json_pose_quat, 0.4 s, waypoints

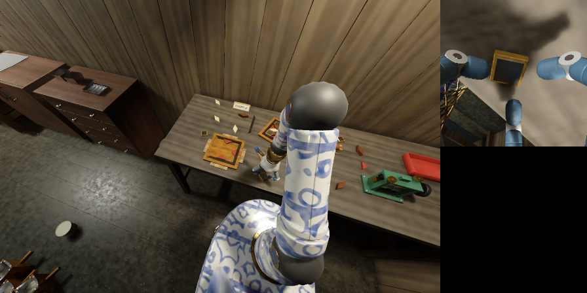R 401 68 837, 1 0 -100, 45 -89 0, 49, tips 0 -33 133, 28 16 133, -28 16 133. Base. Camera 7 175 1583, 52 19 -83, 34 -94 0
{"arm": {"position": [0.401, 0.068, 0.837], "rotation": [0.001, 0.973, 0.232, 0.003], "gripper": 0.049, "thumb": [0.000, -0.033, 0.133], "index": [0.028, 0.016, 0.133], "middle": [-0.028, 0.016, 0.133]}, "base": [0.000, 0.000, 0.000]}

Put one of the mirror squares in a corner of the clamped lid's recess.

{"arm": {"position": [0.394, 0.066, 0.808], "rotation": [0.002, 0.969, 0.247, 0.003], "index": [0.028, 0.017, 0.133]}}
